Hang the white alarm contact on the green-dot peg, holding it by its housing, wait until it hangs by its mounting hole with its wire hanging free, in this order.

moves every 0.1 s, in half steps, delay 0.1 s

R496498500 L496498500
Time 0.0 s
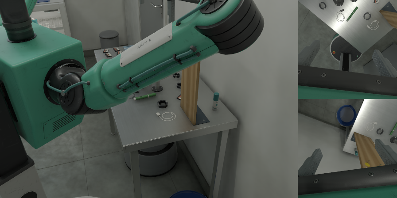C534 R528577464500600501426500567110e535541372 L481580554499600500574501433110e388540562

Re509510508
Re522526514
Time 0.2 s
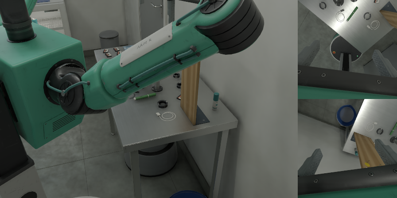C534 R528577464500600501426500567110e535541372 L480580554499600500574501433110e388540562

Re530538516
Re531540519
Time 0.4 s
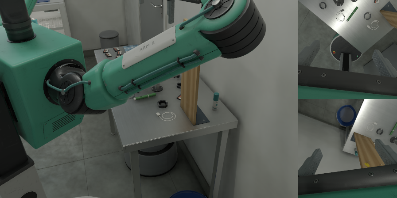C534 R528577464500600501426499567110e537544373 L480580554499600500574501433110e388540562

Re530540521
Re528540522
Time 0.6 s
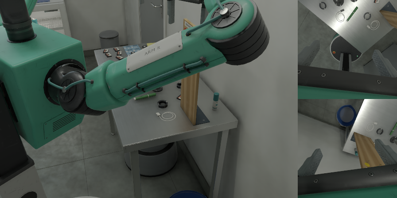C534 R528577464500600501426499567110e540548375 L481580554499600500574501433110e388540562

Re526538523
Re522534521
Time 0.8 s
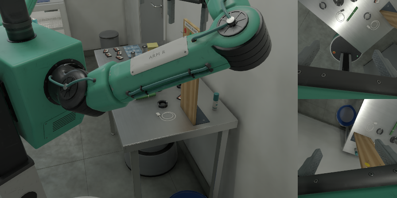C534 R528577464500600501426499567110e543553376 L481580554499600500574501433110e388540562

hold
R498498499
